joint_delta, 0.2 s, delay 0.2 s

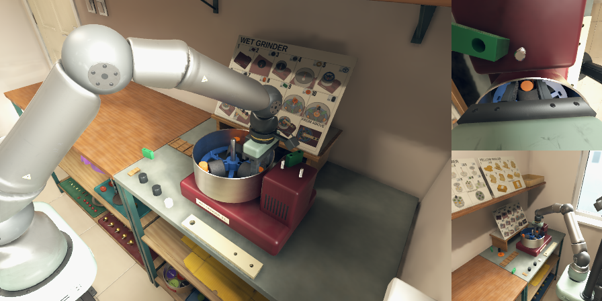R joints 38 38 17 84 -12 59 -109, 562 -273 989, 0 0 -100, -100 0 0, 37. Torso joints 537. Base. Camera 64 -556 1494, 62 50 -60, 63 -78 0

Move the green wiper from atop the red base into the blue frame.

R501498501497502505498500 B500500500
